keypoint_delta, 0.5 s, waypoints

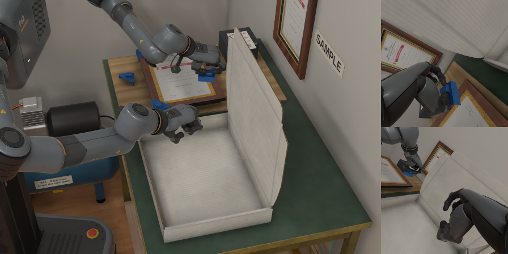R -4 1045 1150, 32 92 22, 75 -38 54, 14, tips 18 25 107, 26 67 109, 6 44 74, -13 41 67. L 67 1106 1505, 12 93 35, -98 16 -8, 7, tips 17 -30 107, 25 -60 109, 6 -45 63, -14 -42 56. Camera 2077, 0 67 75, 100 0 0

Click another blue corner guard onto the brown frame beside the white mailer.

R500500500496502498503499503t500500500i500499500m500500501r500500500 L555528490472500491456504503t502492497i499508495m500500500r500500500
